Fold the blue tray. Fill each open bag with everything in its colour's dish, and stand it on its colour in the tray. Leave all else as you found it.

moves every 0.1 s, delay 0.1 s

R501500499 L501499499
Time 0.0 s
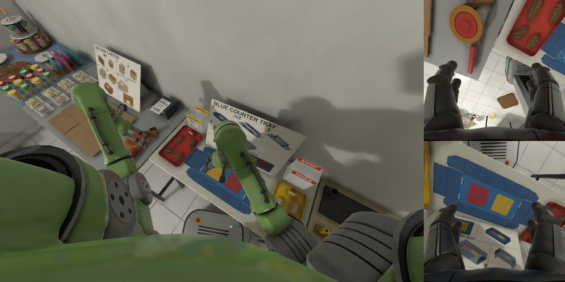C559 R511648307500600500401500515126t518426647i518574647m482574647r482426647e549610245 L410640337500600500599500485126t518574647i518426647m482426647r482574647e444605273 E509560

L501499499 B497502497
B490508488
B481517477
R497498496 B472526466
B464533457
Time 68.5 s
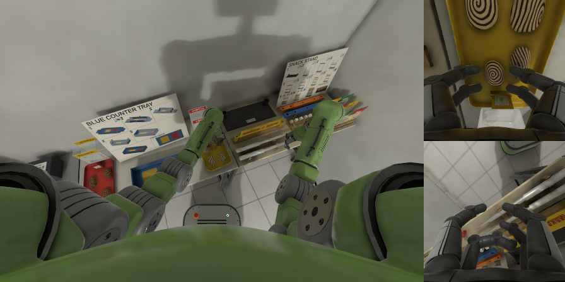C561 R599665337500600500403500525026t518479646i518522646m482517645r482522597e561614271 L500700358500600500407499463042t519529631i518471631m482471631r482529631e468626288 E500562

L499510499t500505503i500503499m500503499r500497499
L499507499500500500500t500499500i500508498m500508498r500492498
L499507498t500498498
Lt500497498
L499506498t500497501i500496502m500496502r500503502
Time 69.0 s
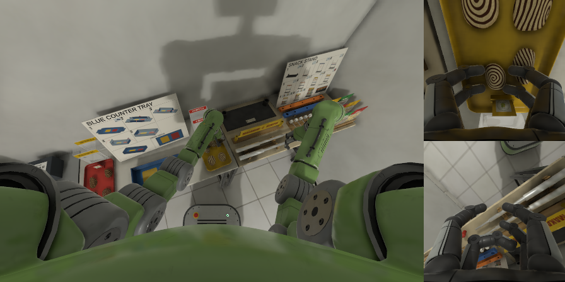C561 R599665337499600500403500525026t518479646i518522646m482517645r482522597e561614271 L500703359499600499407499464032t519528629i518479629m482479629r482521629e469625290 E500562

Lt500497502i500495502m500495502r500505502
Lt500496502
hold
hold
Lt500497501
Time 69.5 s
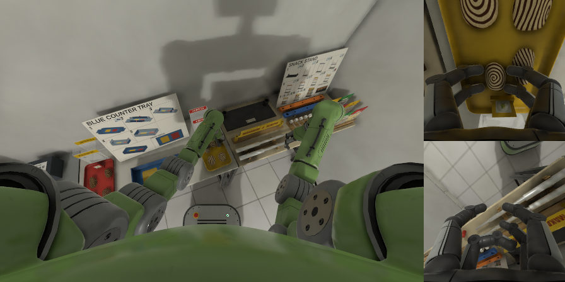C561 R599665337500600500403500525026t518479646i518522646m482517645r482522597e561614271 L500703358499600499407498464034t519525630i518475631m482475631r482525631e469625290 E500562

hold
Lt499498501
L499504498t500498500i500501500m500501500r500498500
L499502498
L499500499t500497500
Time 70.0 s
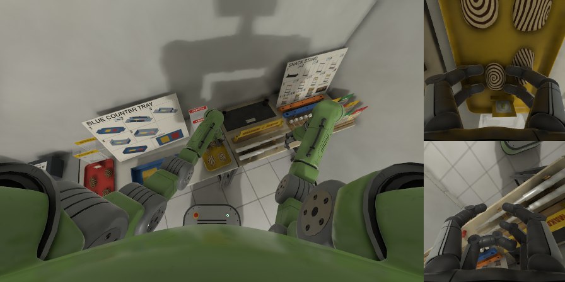C561 R599665337500600500403500525026t518479646i518522646m482517645r482522597e561614271 L500703358499600499407498464033t518524631i518476631m482476631r482524631e469625290 E500562

hold
L500500499
L501500499t500499499
L501501499
hold
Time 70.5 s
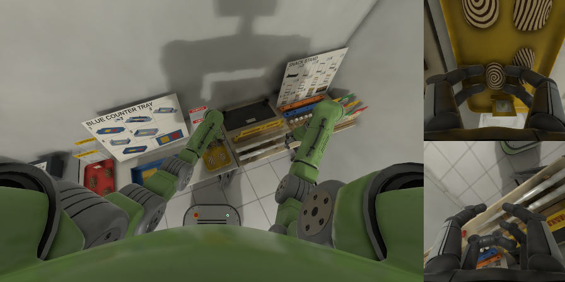C561 R599665337500600500403500525026t518479646i518522646m482517645r482522597e561614271 L500703358499600499407499463030t518522631i518476631m482476631r482523631e469625289 E500562

L500502499t500501500
hold
L499503498t500501501
Lt500501501
hold
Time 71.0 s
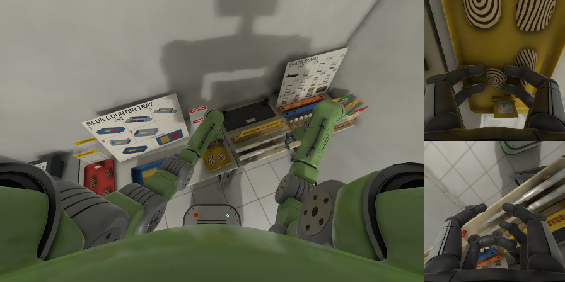C561 R599665337500600500403500525026t518479646i518522646m482517645r482522597e561614271 L501703358500600500407499463031t518523630i518476631m482476631r482523630e469625290 E500562

Lt500501501r500501500
hold
hold
Lt500501501
Lt500503501i500499500m500499500r500501500
